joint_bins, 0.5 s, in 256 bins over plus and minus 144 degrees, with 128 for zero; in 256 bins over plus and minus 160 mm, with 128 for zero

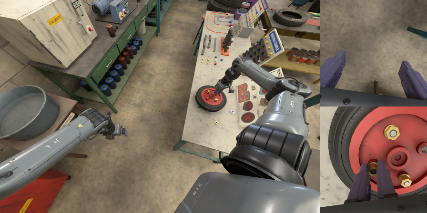R joints -38 73 27 64 -74 -7 82, 225 -746 97, 0 0 -100, 47 88 0, 16. L joints 103 2 -130 85 -49 17 -50, 501 16 160, 0 -4 -100, -71 -71 3, 94. Torso joints 504. Base. Camera 205 -46 818, 33 -34 -88, -72 -69 0

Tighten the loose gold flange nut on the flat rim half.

130 127 129 128 127 125 180 0 128 128 128 128 128 128 128 255 128 128 128 128
